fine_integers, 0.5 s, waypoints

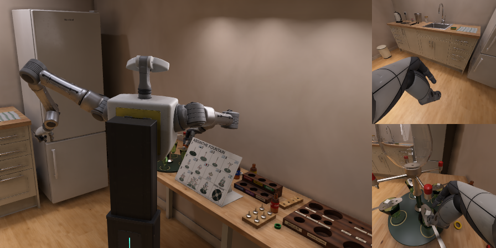R 710 -63 968, -37 35 -86, 73 68 -3, 13, tips 15 30 134, 16 72 136, 7 46 79, -11 43 71. L 283 727 1056, 52 2 -85, 16 -98 7, 13, tips 15 -30 134, 17 -71 136, 6 -47 80, -11 -43 71. Base. Camera -1373 -518 1782, 93 21 -30, 22 -97 3
71046,-6293,96823,-10531,-24102,-2513,1272,1515,2983,13410,1616,7153,13577,700,4597,7888,-1074,4334,7128,28308,72664,105641,29877,2731,8447,1293,1522,-3022,13401,1653,-7132,13559,632,-4738,8030,-1060,-4318,7117,0,0,0

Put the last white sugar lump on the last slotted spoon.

71497,-14886,102640,-10518,-24084,-2515,1276,1496,2978,13410,1603,7111,13568,691,4622,7909,-1089,4400,7065,28290,72626,105674,29890,2727,8448,1318,1539,-3027,13403,1689,-7042,13550,616,-4751,8054,-1063,-4317,7126,-6,9,5
